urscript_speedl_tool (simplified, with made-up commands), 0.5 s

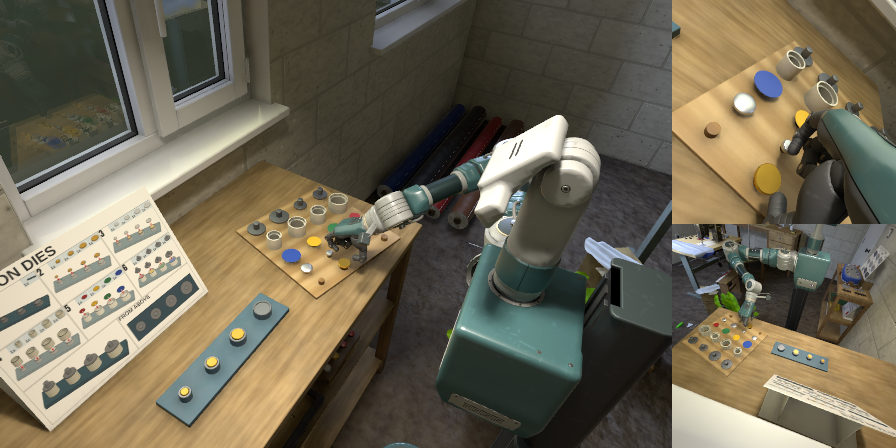R 75 839 855, 0 100 0, -84 0 54, 26, tips 16 18 106, 17 75 108, 6 43 74, -10 40 66, -22 39 60. Base. Camera 889, 4 65 76, 100 -6 0

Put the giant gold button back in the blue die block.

speedl(in_tool([-0.002, -0.001, 0.027, 0.00, 0.00, 0.00]), a=5)
rq_move(186)
set_thumb([0.000, 0.000, 0.000])
set_index([0.000, 0.000, 0.000])
set_middle([0.000, 0.000, 0.000])
set_ring([0.000, 0.000, 0.000])
set_little([0.000, 0.000, 0.000])
set_base([0.000, 0.000, 0.000])
